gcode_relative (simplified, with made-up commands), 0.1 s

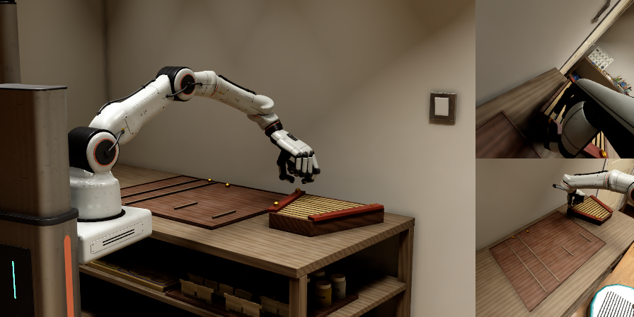R 785 -294 910, 0 0 -100, 3 -100 0, 12, tips 24 43 155, 25 90 156, 9 62 105, -14 57 93, -31 56 85. Base. Camera -1332 -1194 1414, 87 46 -18, 47 -88 0

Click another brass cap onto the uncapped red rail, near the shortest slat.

G91 G1 X0.1 Y0.7 Z0.1 A0.0 B0.0 C0.0 S11.4
M100 (base) 4.5 20.0 0.0
